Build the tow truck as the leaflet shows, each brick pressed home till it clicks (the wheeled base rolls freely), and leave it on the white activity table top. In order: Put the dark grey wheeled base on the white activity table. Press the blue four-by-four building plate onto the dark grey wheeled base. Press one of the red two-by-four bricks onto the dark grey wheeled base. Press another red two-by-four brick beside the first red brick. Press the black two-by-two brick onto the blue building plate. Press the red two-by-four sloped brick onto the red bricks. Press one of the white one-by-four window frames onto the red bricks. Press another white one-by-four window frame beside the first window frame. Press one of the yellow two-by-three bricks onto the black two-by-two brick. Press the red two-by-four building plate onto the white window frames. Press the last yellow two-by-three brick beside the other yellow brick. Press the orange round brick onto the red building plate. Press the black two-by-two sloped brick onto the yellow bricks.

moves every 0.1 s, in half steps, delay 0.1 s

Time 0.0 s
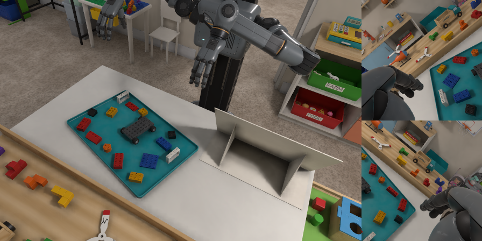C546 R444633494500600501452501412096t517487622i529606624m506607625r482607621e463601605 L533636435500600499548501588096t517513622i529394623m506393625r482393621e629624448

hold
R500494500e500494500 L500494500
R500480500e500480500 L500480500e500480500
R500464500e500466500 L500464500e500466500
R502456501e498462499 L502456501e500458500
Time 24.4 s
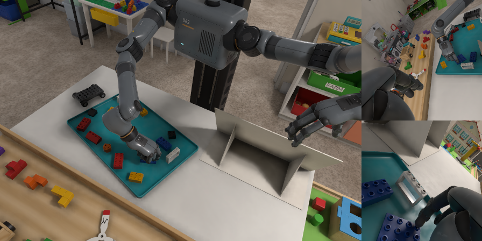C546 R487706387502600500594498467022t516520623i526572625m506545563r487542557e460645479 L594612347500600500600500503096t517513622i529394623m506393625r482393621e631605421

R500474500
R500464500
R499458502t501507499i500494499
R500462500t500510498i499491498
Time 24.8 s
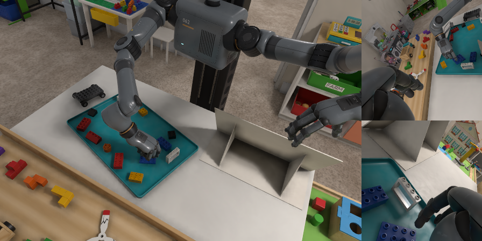C546 R487699387502600500594498467019t517522623i526570624m506545563r486543556e458644480 L594612347500600500600500503096t517513622i529394623m506393625r482393621e631605421

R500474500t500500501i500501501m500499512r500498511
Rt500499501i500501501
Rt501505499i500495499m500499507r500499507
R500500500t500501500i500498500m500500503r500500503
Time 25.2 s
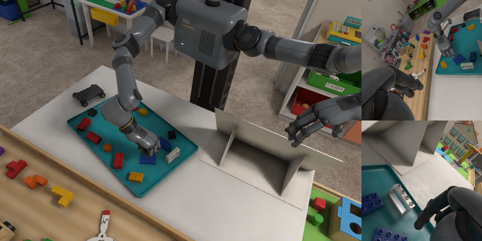C546 R487695387502600500594498467014t517525623i525568625m506544574r487540566e457642480 L594612347500600500600500503096t517513622i529394623m506393625r482393621e631605421

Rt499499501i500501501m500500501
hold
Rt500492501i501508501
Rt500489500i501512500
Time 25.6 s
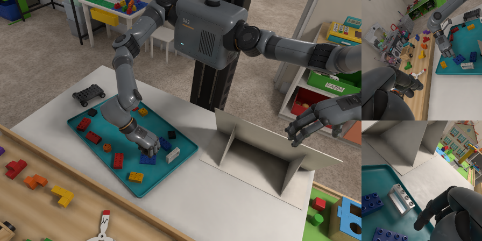C546 R487695387502600500594498467014t517525624i525567625m506544575r487540567e457642480 L594612347500600500600500503096t517513622i529394623m506393625r482393621e631605421

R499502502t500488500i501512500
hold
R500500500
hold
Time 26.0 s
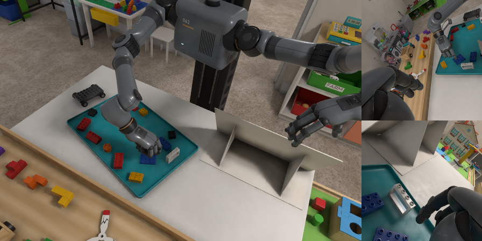C546 R487695387502600500594498467032t516514624i526579625m506544575r487540567e457642480 L594612347500600500600500503096t517513622i529394623m506393625r482393621e631605421

hold
R498500506499496502500
R496500511499490502500
R495500515500486500500
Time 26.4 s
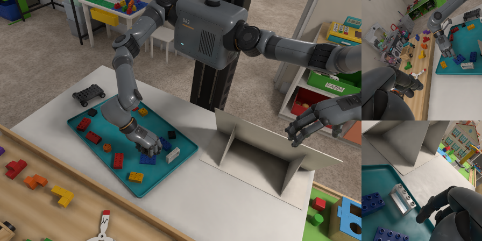C546 R487695388502600500595498469033t516513624i527580625m506544575r487540567e457642480 L594612347500600500600500503096t517513622i529394623m506393625r482393621e631605421

R495500517500484500500
R495500515500486500500
R499500510500490500500
hold
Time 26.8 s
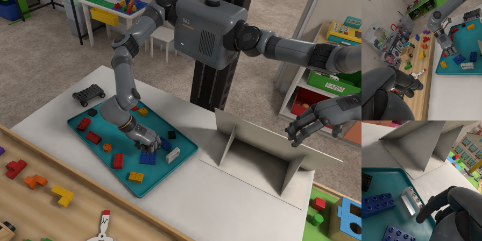C546 R486695391502600500598498479033t516513624i527580625m506544575r487540567e456642481 L594612347500600500600500503096t517513622i529394623m506393625r482393621e631605421

R499498502
hold
hold
R500520500
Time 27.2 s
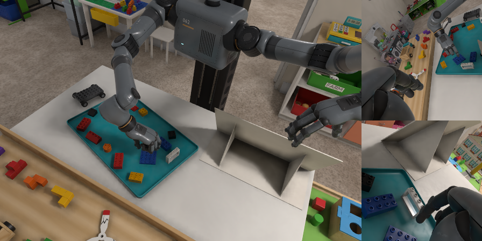C546 R486695391502600500598498480033t516513624i527580625m506544575r487540567e456642481 L594612347500600500600500503096t517513622i529394623m506393625r482393621e631605421

R500538500
R499546502
R500544500
R500536500
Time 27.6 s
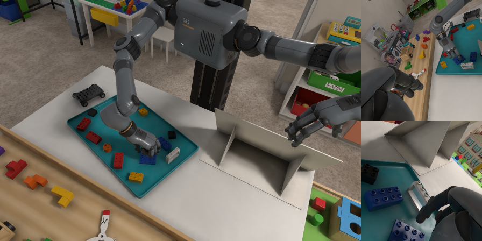C546 R486703391502600500598498480033t516513624i527580625m506544575r487540567e458644480 L594612347500600500600500503096t517513622i529394623m506393625r482393621e631605421

R499524502
hold
R500502500
Rt500504500
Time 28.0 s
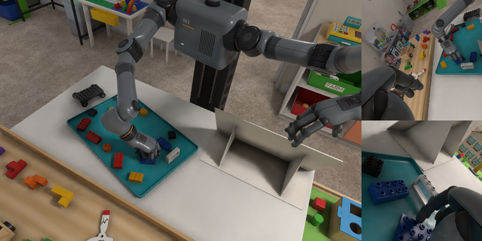C546 R486707392502600500598498481033t516513624i527580625m506544575r487540567e460646480 L594612347500600500600500503096t517513622i529394623m506393625r482393621e631605421

Rt500510500
Rt501504499i500497499
Rt501506499i500492499m500500498r500500498
Rt501503499i499491499m500500497r500500497
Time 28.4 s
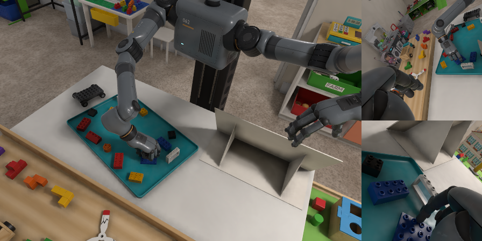C546 R486707391502600500598498480028t516517624i527580625m506544575r487540567e460646480 L594612347500600500600500503096t517513622i529394623m506393625r482393621e631605421

Rt500505499
Rt500506500i499494500m500500498r500500498
R500500500m500500498r500500498
R500498500t501506499i500494499
Rt501506499i500493499m500500498
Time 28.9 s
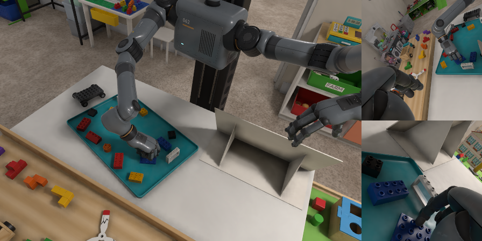C546 R486707391502600500598498480023t517520623i526574625m506544571r487541563e460646480 L594612347500600500600500503096t517513622i529394623m506393625r482393621e631605421

R498498499t501507499i500493499r500501499
R500496500t501507499i500493498m500500498r500501498
R500496500t501505499i500494499m500500497r500500497
R500496500m500500497r500500497
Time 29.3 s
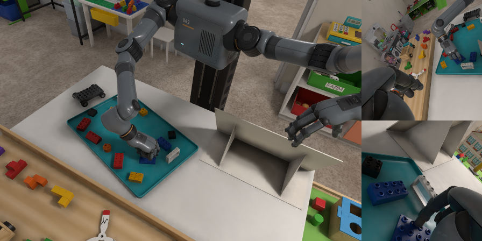C546 R486706391502600500598498480020t517522623i526572625m506544569r487541562e459646480 L594612347500600500600500503096t517513622i529394623m506393625r482393621e631605421

R500492500m500500497
R500484500m500500497r500501498
R499474502
R499464502
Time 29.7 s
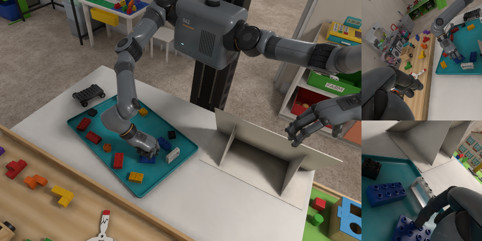C546 R486704391502600500598498480020t517522623i526572625m506544565r487541559e459645480 L594612347500600500600500503096t517513622i529394623m506393625r482393621e631605421

R500458500m500501499r500501498
R500464500
R502474501e492486500
Re494488498
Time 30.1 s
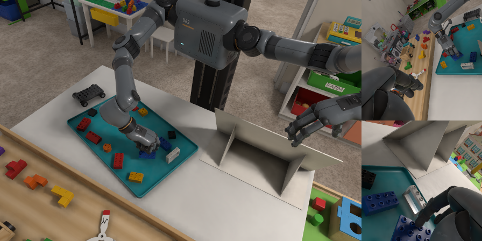C546 R486696391502600499598498480020t517522623i526572625m506545564r486543557e456643481 L594612347500600500600500503096t517513622i529394623m506393625r482393621e631605421

hold
R499500502
hold
hold
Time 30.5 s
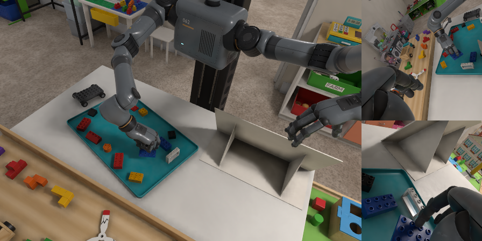C546 R486695391502600500598498480020t517522623i526572625m506545564r486543556e455642481 L594612347500600500600500503096t517513622i529394623m506393625r482393621e631605421

R486500512501502498500
R470498529500506500500
R450496545500512500500
R436496560500516500500t501506499
